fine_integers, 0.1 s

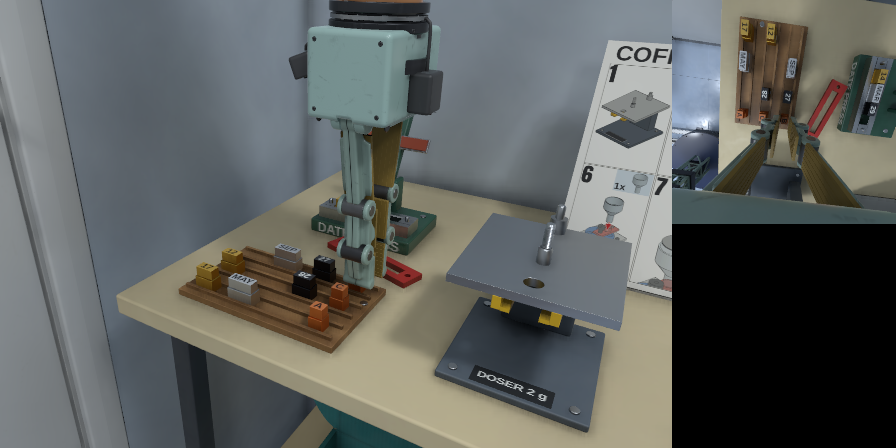R 575 -547 49, 0 0 -100, 1 -100 0, 18. Camera 354 -97 324, 45 -79 -42, -86 -51 2
57521,-54712,4911,-31386,-160,44,1756

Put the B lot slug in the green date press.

57519,-54704,4919,-31394,-161,30,0
